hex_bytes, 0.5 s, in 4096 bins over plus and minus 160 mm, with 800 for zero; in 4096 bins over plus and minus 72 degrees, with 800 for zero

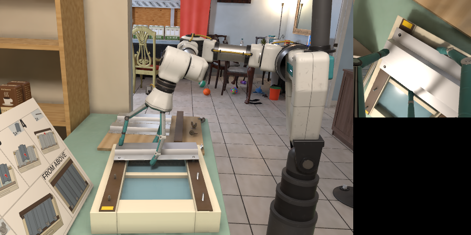R -92 399 857, -30 95 -2, 95 30 4, 132, tips 0 -70 201, 65 34 200, -66 34 200. Base. Camera 483, 1 32 95, 100 -4 0

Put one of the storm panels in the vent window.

7FB7C183379C80180212880077B7EE8C687C7DD75D8627F0800800800
